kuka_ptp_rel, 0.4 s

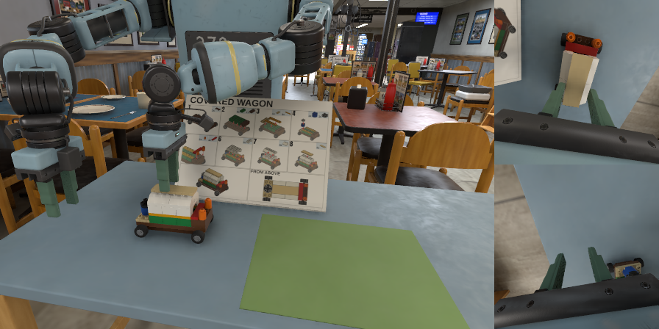R joints 84 29 -85 61 -104 76 -54, 584 -250 114, 1 -1 -100, -100 5 -1, 40. L joints 87 -5 -95 61 -105 78 -25, 479 -77 125, 1 0 -100, 100 -7 1, 40. Torso joints 486. Base. Camera 1044 137 401, -92 -7 -37, -9 100 2

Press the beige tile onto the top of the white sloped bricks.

L: PTP_REL {A1 -0.85, A2 -0.57, A3 -0.43, A4 -1.52, A5 -0.33, A6 -0.89, A7 -1.22}
